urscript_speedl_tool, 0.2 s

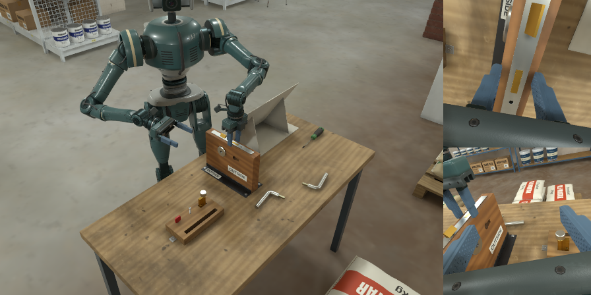R -160 862 1211, 88 16 -46, -46 -1 -89, 102. L 51 919 1260, -3 100 0, 69 2 72, 39. Base. Camera 1131, 0 60 80, 100 0 0

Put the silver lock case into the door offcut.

speedl(in_tool([-0.067, 0.041, 0.050, -0.06, -0.18, 0.01]), a=5) # right
rq_move(112) # right
speedl(in_tool([0.002, -0.002, -0.100, 0.00, 0.00, 0.00]), a=5) # left
rq_move(165) # left
set_base([0.000, 0.000, 0.00])
